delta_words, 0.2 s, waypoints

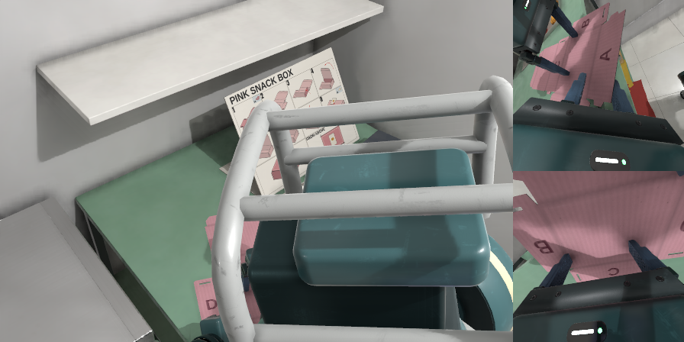R 28 912 700, -6 98 17, -95 0 -31, 104. L -22 911 566, 50 55 67, 20 68 -70, 44. Base. Camera 1727, 0 64 77, 100 0 0

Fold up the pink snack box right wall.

R right 1 down 5 near 2 tipnear 1 open 1 L left 2 up 16 away 10 tipnear 7 tipright 2 close 13
